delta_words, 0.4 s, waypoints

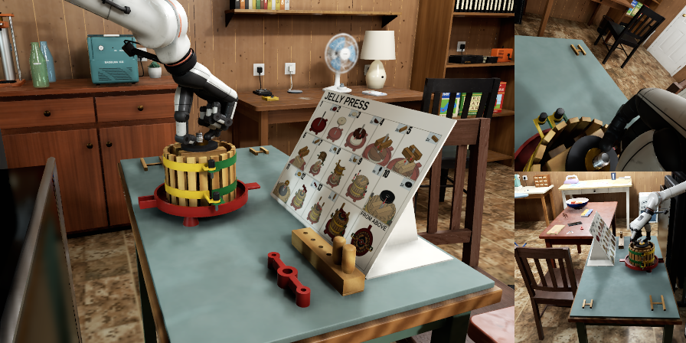R -128 244 947, -5 100 0, 62 3 79, 17, tips 24 39 154, 25 91 156, 9 64 89, -14 61 80, -31 60 72. Base. Camera 414, 0 31 95, 100 0 0

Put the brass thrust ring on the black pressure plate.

R up 2 open 3t500497500i500502500m500499500r500500500l501499501 B500500500
